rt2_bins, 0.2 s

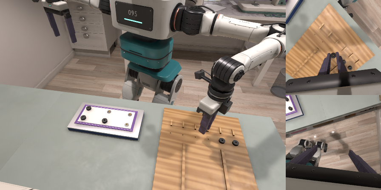R 299 -329 230, 0 0 -100, 0 -100 0, 128. L 320 453 72, 1 0 -100, -97 24 0, 21. Base. Camera 766 479 587, -61 -42 -67, -57 82 0

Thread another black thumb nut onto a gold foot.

0 128 128 128 128 128 128 0 138 94 132 128 129 201 255 128 128 128
